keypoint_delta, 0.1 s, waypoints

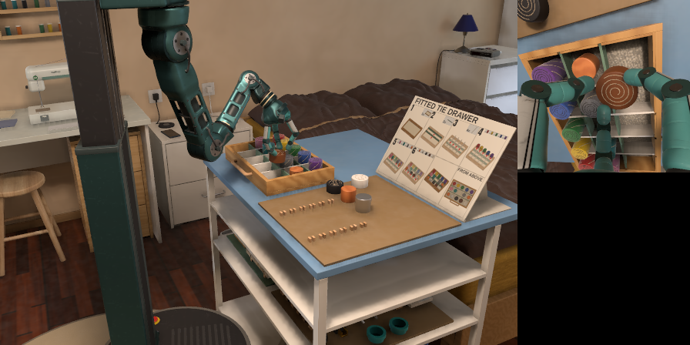R 60 585 1578, 17 98 -5, -93 18 31, 43, tips 0 -21 149, 31 18 153, -29 17 153. Base. Camera 724, -1 39 92, 100 3 0

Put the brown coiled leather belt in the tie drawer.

R463523541487503510514498496t500500500i484491495m516491494 B500500500
